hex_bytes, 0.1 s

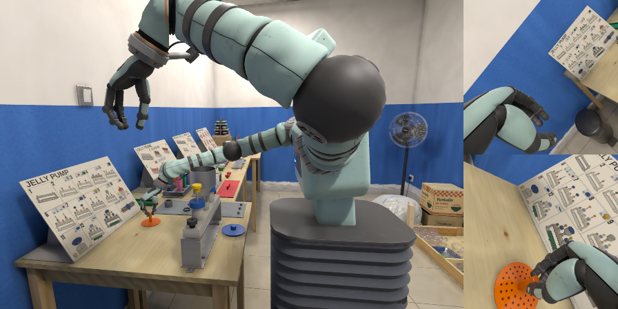R -355 427 977, 0 100 0, -93 0 -37, 5, tips 12 29 105, 18 49 106, 3 45 104. L -182 21 445, -1 100 0, 97 1 -24, 20, tips 12 -23 104, 17 -56 106, 3 -55 105. Base. Camera 467, 0 18 98, 100 2 0

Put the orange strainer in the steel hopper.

80080174D800800800FFF800800800800800800800800800800800800800800800C1C800800800800800800800800800800800800
